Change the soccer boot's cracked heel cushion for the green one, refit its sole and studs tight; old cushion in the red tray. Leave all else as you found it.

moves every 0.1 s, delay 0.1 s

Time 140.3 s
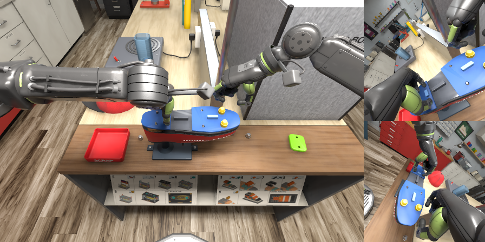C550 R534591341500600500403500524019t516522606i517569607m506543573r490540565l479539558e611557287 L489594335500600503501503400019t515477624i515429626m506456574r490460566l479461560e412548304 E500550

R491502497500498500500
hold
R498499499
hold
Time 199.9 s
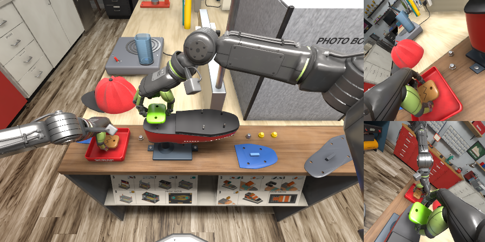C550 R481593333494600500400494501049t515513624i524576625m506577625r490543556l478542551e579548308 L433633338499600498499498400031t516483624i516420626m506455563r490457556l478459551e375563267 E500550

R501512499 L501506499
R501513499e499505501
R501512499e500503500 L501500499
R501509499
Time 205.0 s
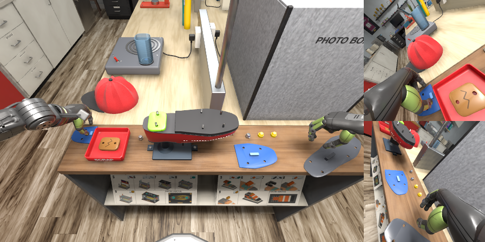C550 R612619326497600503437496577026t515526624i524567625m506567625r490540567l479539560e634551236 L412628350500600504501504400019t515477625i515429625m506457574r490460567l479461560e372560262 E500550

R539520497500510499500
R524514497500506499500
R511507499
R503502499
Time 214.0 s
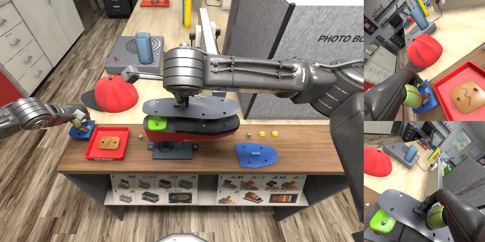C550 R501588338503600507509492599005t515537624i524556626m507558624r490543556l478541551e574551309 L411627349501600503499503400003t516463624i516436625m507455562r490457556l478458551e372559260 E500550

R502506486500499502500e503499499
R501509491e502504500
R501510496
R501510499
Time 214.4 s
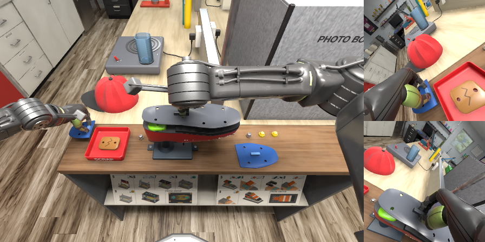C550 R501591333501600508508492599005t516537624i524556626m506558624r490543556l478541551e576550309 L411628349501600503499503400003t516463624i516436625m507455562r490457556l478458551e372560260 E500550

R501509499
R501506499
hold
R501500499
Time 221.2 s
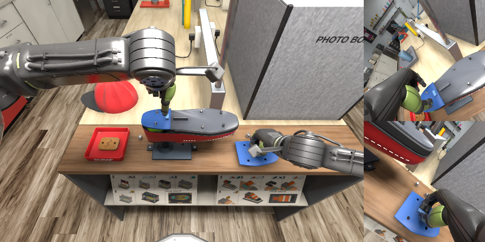C550 R563633325500600503496497600005t515541624i523561624m506560625r490540561l479540555e627564260 L488583334490600499498499400019t515477625i515429625m507457574r490460566l479461560e416544306 E500550

R500490499
R499490499m500492496r500501498l500500498
R499492499
hold
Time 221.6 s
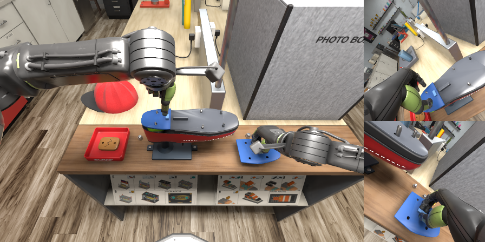C550 R563629325500600504496496600005t516541624i524561625m506560625r490540558l479540553e628563259 L488583334490600499498499400019t515477625i515429625m507457574r490460566l479461560e416544306 E500550

Rr499501499l500501499
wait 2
Rr500501499l500501499 Lt500501500i500498501m499500501
Lt499508501i501490502m499499512
Lt499520501i502481501m498489532
Lt500529500i505472499m498460547
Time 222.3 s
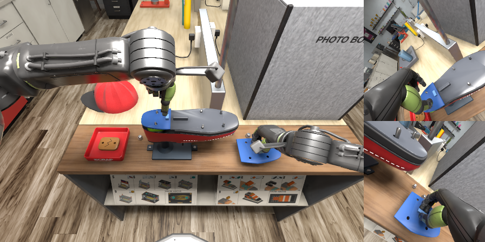C550 R563629325500600503496496600005t516541624i524561625m506560625r490542556l478542551e628563259 L488583334490600499498499400023t515479625i516425626m506457577r490460566l479461560e416544306 E500550

Lt500527497i506478498m500441537
Li506486497m502453517
Lm502472502
hold
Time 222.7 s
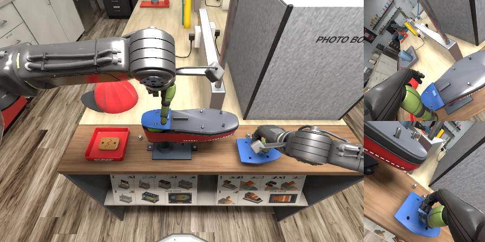C550 R563629325500600503496497600005t516541624i524561625m506560625r490542556l478542551e628563259 L488583334490600499498499400095t515510623i522397625m505404626r490460566l479461560e416544306 E500550

hold
hold
R499487499 L498490501500501500500t500489502i500503500m500506500
R499474499 L495481503500504500500t500482502i500509500m500512500
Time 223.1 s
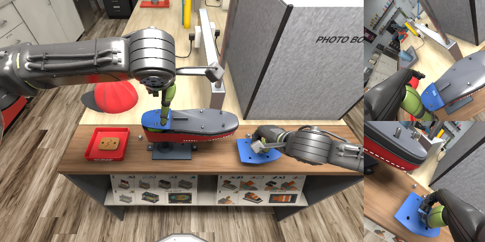C550 R563629325500600503496497600005t516541624i524561625m506560625r490542556l478542551e628563259 L488583334490600499498499400096t515512623i523399626m506394625r490460566l479461560e416544306 E500550

R499459499 L488479510500511499500m500512500
R499449499 L481483518500519498500t500488500m500512500
R498444499 L477494523500525498500t500489500i501506499m500512500
R497444500 L476506523500528498500t500487500i501509500m500512500
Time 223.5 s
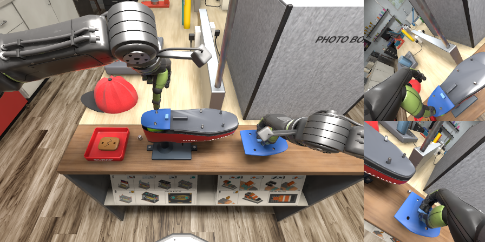C550 R563613326500600504496496600005t516541624i524561625m506560625r490542556l478542551e629558258 L484575338491600500482499402072t515495625i523408626m506407625r490460566l479461560e408543303 E500550

R492446502e497485512 L480522520499530497500t500488500i500510500m500512500
R483452504e492485523 L484535516499531497500t500490500i500510500m500512500e476525484
R467469509501500500500 L487543512499530498500t500492500i500511500m500512500
R453486514 L488545509500528498500t500498500i500512500m500505500
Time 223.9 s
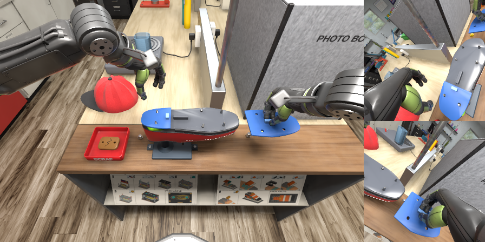C550 R560590327500600504496496600005t516541624i524561625m506560625r490542556l478542551e628551262 L476583348495600502442498419044t515480625i524419626m506423625r490460566l479461560e396551295 E500550

R446497516501499499500 L489547508499527498500t500497500i500507500m500505500
R445499516 L490547509499526499500t501499499i500502499m500501499
R447499515502499500500e458498546 L491545508499526499500t501492498i500503499m500505499r500499499l500499499
R451499513e458497539 L492544507499526499500t500497499i500504499m500502499r500499500l500499500
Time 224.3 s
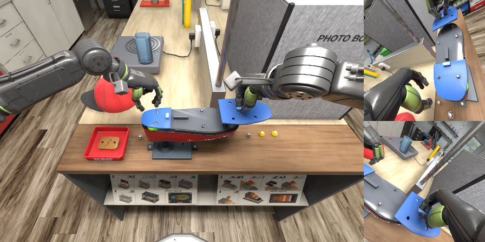C550 R539587333501600505495495600005t516541624i524561625m506560625r490542556l478542551e614550286 L471604352497600501415498448031t515476625i524430626m506431625r490460566l479461560e394562292 E500550

R464501509e469498526 L492540507500524499500t501491498i499507499m500504499r500499498l500499498
R478503505501499500500t501515494r500501500e480502515 L494535506500521499500t501487497i499508498m500506498r500500497l501500497
R491503502 L496528504500515500500t500504501i500498501m500498501r500501501l500501501
R498500500 L498518502500510501500r500500502l500500502
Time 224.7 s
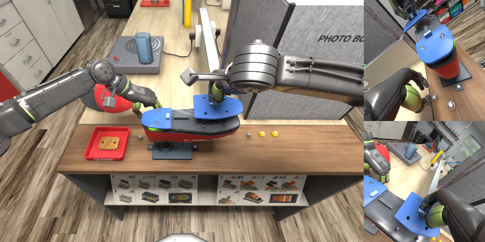C550 R523587338501600506494494600005t516541624i524561625m506560625r490542556l478542551e600549297 L468622355499600500402499481015t516466622i523437624m506435624r490459564l479460558e400571293 E500550

L499509500500505501500l500500502
R500499498 L500503500500502500500
hold
hold
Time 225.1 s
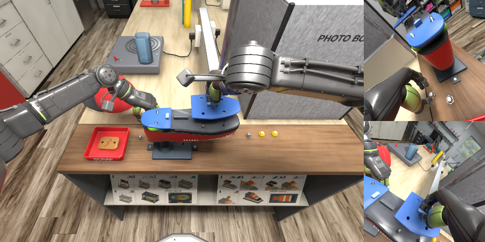C550 R522588338500600507494493600005t516541624i524561625m506560625r490543556l478542551e599550298 L467627356499600499400499490027t515474624i524432626m506432625r490459566l479461559e403574295 E500550

hold
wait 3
R501499498 L500498499
hold
R501499499
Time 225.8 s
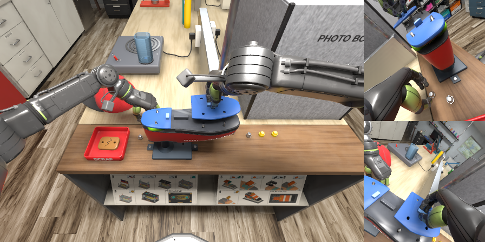C550 R522588338500600507494493600005t516541624i524561625m506560625r490543556l478542551e599550298 L467627357499600499400499490028t515475624i524432626m506431625r490459566l479461559e403574295 E500550

hold
Ri498491497
R500499497 L500501499
R501500491 L500510498
R501501485500501500500 L500520497
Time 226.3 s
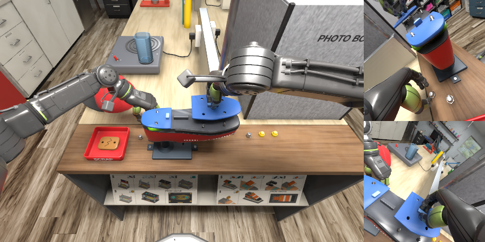C550 R522588337500600507494493600005t515540624i523561625m506560624r490543556l478542551e599550298 L467628357499600499400499490028t515475624i524432626m506431625r490459566l479461559e403574295 E500550

R501503485499501501500 L500520497
R500506488 L500514498
R500508493 L500507499
R501509497 L501502499
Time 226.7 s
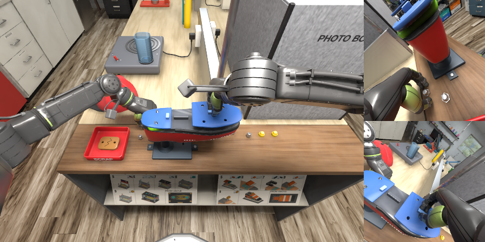C550 R522590332499600506495494600005t515540624i523561625m506560624r490543556l478542551e600551297 L467636356499600499400499490028t515475624i524433625m506432625r490459566l479461559e405578294 E500550

R501509499 Li500499500
R500507499 L500501499
R500504499 Li500498500m501500500
hold
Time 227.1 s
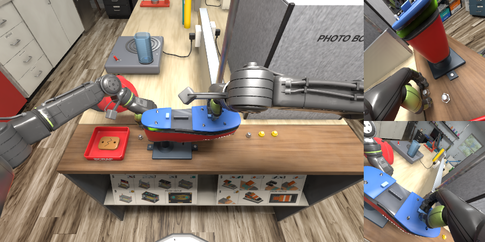C550 R522594332500600506495494600005t515540624i523561625m506560624r490543556l478542551e600554297 L467636356499600499400499490027t515475624i524433625m506432625r490459566l479461559e405578294 E500550

R500501499
Lm500500501
Lt499500500i500498500
hold
Lm500499501
Li500501500
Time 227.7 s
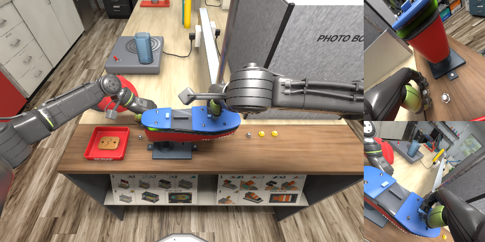C550 R522594332499600506495494600005t515541624i523561625m506560624r490543556l478542551e600554297 L467636357499600500400499490028t515475624i524431625m507432625r490459566l479461559e405578295 E500550

Rt501511496i499493497m500494497 Lt500496500i500504500m500504500
R500500499t500504499i500498499m500498499
R500499499t500499500i500501500m500501500 L500500499t500496500i500504500m500505500
R500498499t500497500i500503500m500503500 L500500498500499501500t500496500i500504500m500504500
R500498499t500495500i500505500m500505500 L500500498t500496500i500504500m500504500
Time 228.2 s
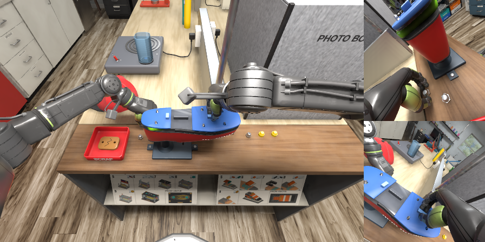C550 R522594332499600506495494600007t515540624i523562625m506561625r490543556l478542551e600554297 L467636357499600500400499490021t515472624i524435625m507436625r490459566l479461559e405578295 E500550

R500497499t500486500i500509500m500510500r500499502l500498504 L499500498500499500500t500496500i500504500m500504500
R500494499t500488500i501506500m500506500r500498506l500499503 Lt500496500i500504500m500505500
R500485499i501501500m500502500r500499504l501498506 L499500499500499500500t500501500i500504500m500499500
R504476500500499500500l501500503e504486498 Li500505500
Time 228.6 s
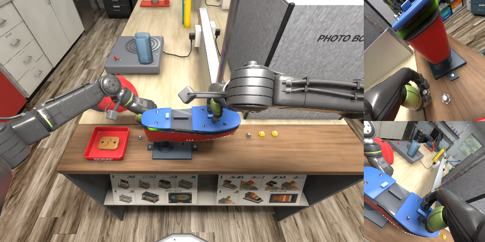C550 R522593332500600506495494600027t515528624i523570625m506570625r490541559l478540553e600553297 L467636356499600500401499489015t515469625i524439625m507440625r490459566l479461559e404578294 E500550

R522475507500495500500m500499501r500500502l500500503e521486484 Lt500496499i500501500m499502499e501499500
R541481513499491500500i500500501l500500502 L500500498500499500500t501493498r500500498l500500498
R552497516498487500500r500500502 Lt501494499r499500497
R552515516498484500500r500500502 L501500498500499501500l500500497
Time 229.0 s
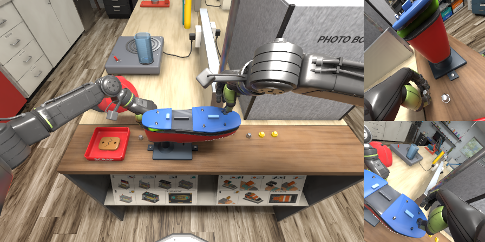C550 R531585335500600505488495599028t515525624i524568625m506569625r490541562l478540557e609549290 L468636356499600500401499488014t515469624i524441626m506440625r491459565l479461559e404578294 E500550

R543535514499483500500r500500502l500500501 Lr500500498
R532549511499482499500r500500502 L500500499500499500500t500496499
R526555508498482499500
R525555508499482499500r500499501 L499499499
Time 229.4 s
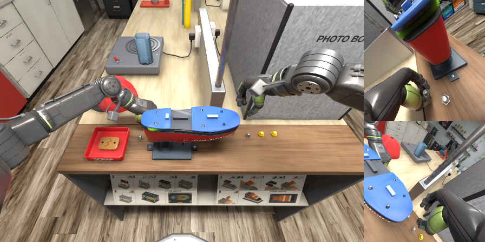C550 R548595341499600502467497594028t515525624i524569626m506568626r490541564l478540559e622556274 L467636356498600500401498487013t515469624i524441625m506440625r490459563l478461556e403578294 E500550

R525554508499482499500r500499501l501499501e504511491 L499498499
R523550507499484499500 L499496499
R517537505500488499500 L499493499
R510524502500492499500 L499490500
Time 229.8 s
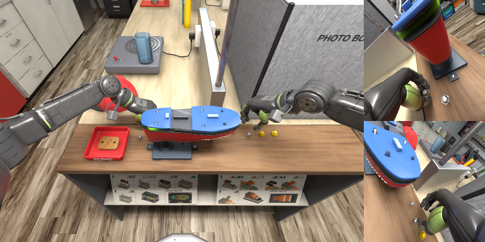C550 R560621345500600499441501581028t515525624i524569626m506568626r490540566l479539560e624561269 L467635356499600500401499486013t515468624i524440626m506440625r490459562l478461556e403578294 E500550

R504511501 L499489499
R500503500 L499487499
R499500499 L499486499e499491503
L500487499
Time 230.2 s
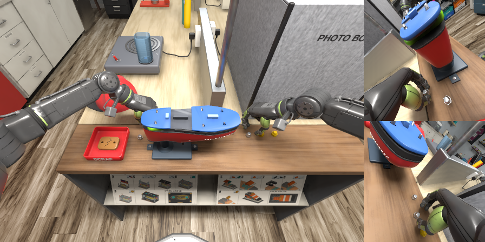C550 R563628346500600498435501576028t515525624i524569626m506568626r490540566l479539560e623563270 L467632356499600500401499486013t515468624i524440626m506440625r490459562l478461556e402576294 E500550

L500492499
hold
Lt499496499i499501499r500500499
hold
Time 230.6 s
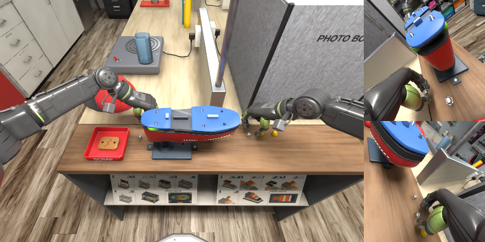C550 R563629346501600498435501576028t515525624i524569626m506568626r490540566l479539560e623563270 L467628356499600500401499486013t515468624i524440626m506440625r490459562l478461556e402574294 E500550

hold
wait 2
R499498499
hold
hold
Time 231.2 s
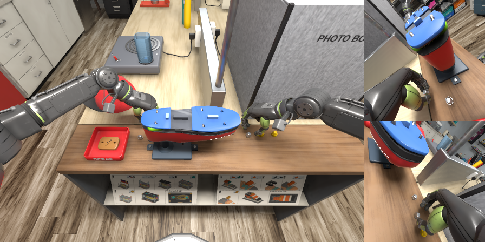C550 R563628346501600499435501576028t515525624i524569626m506568626r490540566l479539560e623563270 L467628356499600500401499486013t515468624i523440625m506440625r490459561l478461556e402574294 E500550

R499499499
hold
R499501499 L499497498500499500500
R499510499 L500486497500492500500
R500519499 L501472497500483500500
R500519499 L502460495500473500500
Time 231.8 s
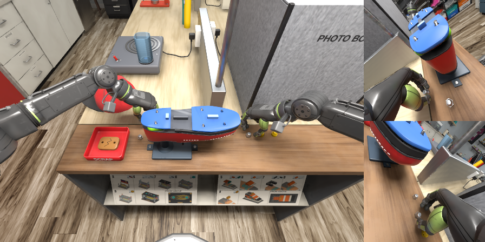C550 R563630346501600499435502576028t515525624i524569626m506568626r490540566l479539560e623564270 L467626356499600500402499481013t515468624i523440625m506440625r490459561l478461556e400573293 E500550

R500513499 L504452494500465501500
R499507499 L505449493500462500500
L505448493500461500500
L505450493499460500500
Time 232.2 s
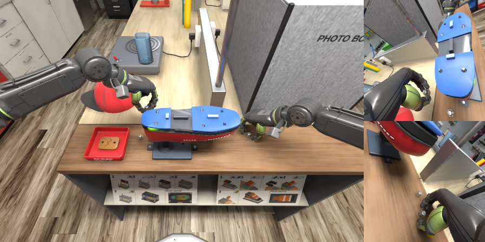C550 R563637346500600499435501576028t515525624i524568626m506568625r490540566l479539560e622566271 L469604354499600500426499433013t515468624i523440625m506440625r490459561l478461556e393563291 E500550

L508453492499457500500
L511458488499455500500
Ri500501500 L515471481500453500500
Rm500501500 L519486475500452500500
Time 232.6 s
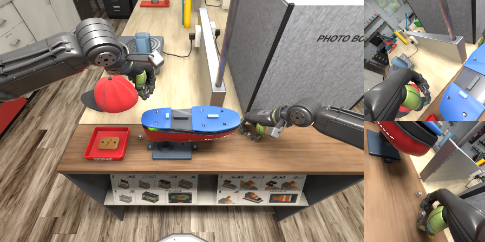C550 R563637346500600499435501576027t515525624i524568625m506568625r490540566l479539560e622566271 L473585349500600499481499402013t515468624i523440625m506440625r490459561l478461556e397552295 E500550

L518496476499460501500e540486523
L513501482499472501500e531480515
R500501499i500501500 L507502489499484501500e517480507
L502501495499494500500e508486502
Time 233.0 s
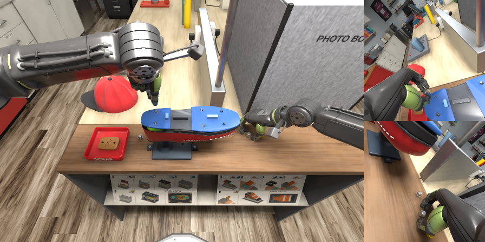C550 R562637346500600499435501576028t515525624i524568625m506568625r490540566l479539560e622566271 L480584341500600499532499405013t515468624i523440625m506440625r490459561l478461556e411545304 E500550

R500501498 L499500498499498500500e502491500
Le500492499
hold
hold
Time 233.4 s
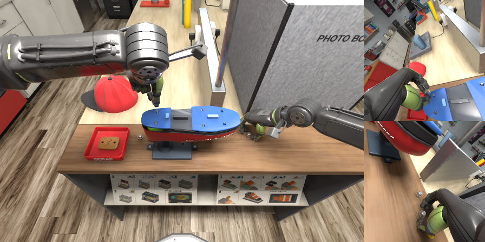C550 R563637346500600499435501576027t515525624i524568625m506568625r490540566l479539560e622566271 L480584340500600499535498406013t515468624i523440625m506440625r490459561l478461556e413540304 E500550

Ri500502501
hold
Rt500501500i500500501m500499500
R500501499500499499500t500504500i500495500m500495500 L500505499
R501501499 L500513499
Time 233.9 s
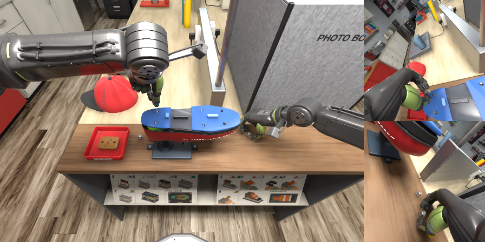C550 R563636346500600499435501576027t515526624i524568626m506568625r490540566l479539560e622566271 L480584340500600498535498406013t515468624i523440625m506440625r490459561l478461556e413540304 E500550

R501501498i500494499m500495500 L500516498
Rt500503500i500494499m500495500 L500514498
R500500497499499499500i500494500m500495500 L500509499
R500500498t500503500m500495500 L499506499
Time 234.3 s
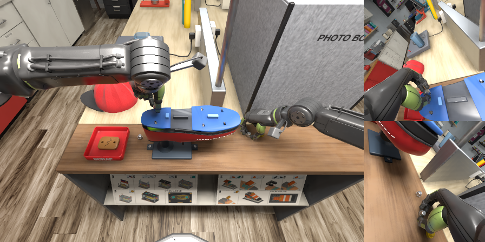C550 R563636346500600499435501576016t515530624i524561625m506561625r490540566l479539560e622566271 L481590340500600498535498406013t515468624i523440625m506440625r490459561l478461556e414543305 E500550

R500500499500499500500t500498500i500496500m500501500 L499504499
Ri500494500m500501500 L499503499
Ri500494500
R500501498499499499500t500503499i499499499m500498499 L499500499
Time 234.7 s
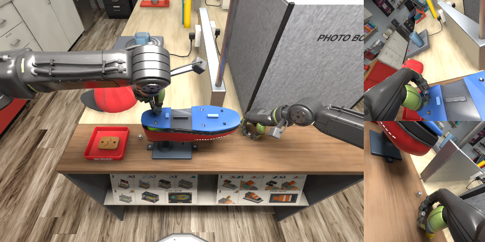C550 R563636347500600499434501575016t515528624i524557626m506561625r490540566l479539560e622566271 L481592340500600498535498406013t515468624i523440625m506440625r490459561l478461556e414544305 E500550

Rt500506499m500497499r500500498l500501498
Ri499500499r500500497l500500498
R501500498500499500500l500500497
Rr500501498l500500498
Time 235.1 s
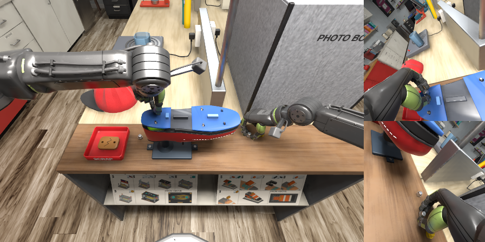C550 R563636346501600499433501574014t515530624i524558625m506560625r490540564l479539558e622566271 L481592340500600498535498406013t515468624i523440625m506440625r490459561l478461556e413545305 E500550

R500500499r500501498l500501498
hold
R500498499
R500497499
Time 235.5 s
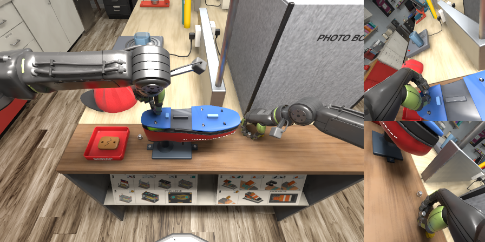C550 R563636346500600499432501573014t515530624i524558626m506560625r490541562l478540556e622566271 L481592340500600498535498406013t515468624i523440625m506440625r490459561l478461556e413545305 E500550

R499494499
R499491499
R499489499
R499487499
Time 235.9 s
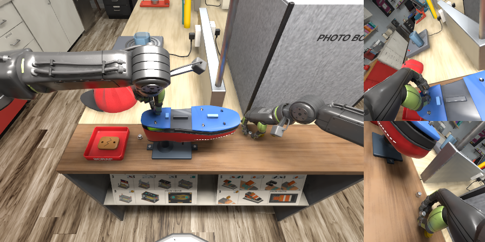C550 R563635346501600499432501573014t515530624i524558626m506560625r490541562l478540556e622566271 L481592340500600498535498406013t515468624i523440625m506440625r490459561l478461556e413544305 E500550

R499486499
R499487499
R499491499
R499495499
